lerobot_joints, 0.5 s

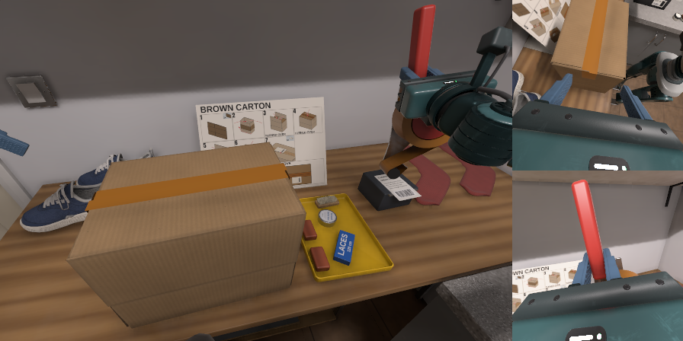R joints 97 90 -91 134 2 -60 -103, 499 -403 427, 96 -28 7, -29 -94 18, 22. L joints 107 72 -89 95 137 -85 -62, 433 273 363, 2 -71 -70, -100 -1 -1, 88. Torso joints 482. Base. Head -12 38. Camera 114 -18 552, 77 -16 -62, -21 -98 0
{"right_j1.pos": 97.2, "right_j2.pos": 89.8, "right_j3.pos": -91.4, "right_j4.pos": 133.8, "right_j5.pos": 1.7, "right_j6.pos": -60.1, "right_j7.pos": -102.7, "right_grip.pos": 20, "left_j1.pos": 106.8, "left_j2.pos": 72.2, "left_j3.pos": -88.7, "left_j4.pos": 94.9, "left_j5.pos": 137.1, "left_j6.pos": -85.1, "left_j7.pos": -61.6, "left_grip.pos": 80, "t1.pos": 481.7, "forward.pos": 0.0, "left.pos": 0.0, "turn_left.pos": 0.0, "pan.pos": -12.0, "tilt.pos": 38.0}

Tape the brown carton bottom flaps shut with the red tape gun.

{"right_j1.pos": 92.0, "right_j2.pos": 91.4, "right_j3.pos": -92.6, "right_j4.pos": 131.3, "right_j5.pos": 13.1, "right_j6.pos": -76.0, "right_j7.pos": -89.0, "right_grip.pos": 0, "left_j1.pos": 106.8, "left_j2.pos": 72.2, "left_j3.pos": -88.7, "left_j4.pos": 94.9, "left_j5.pos": 137.1, "left_j6.pos": -85.1, "left_j7.pos": -61.6, "left_grip.pos": 80, "t1.pos": 481.8, "forward.pos": -0.1, "left.pos": 0.2, "turn_left.pos": 0.0, "pan.pos": -11.9, "tilt.pos": 38.0}
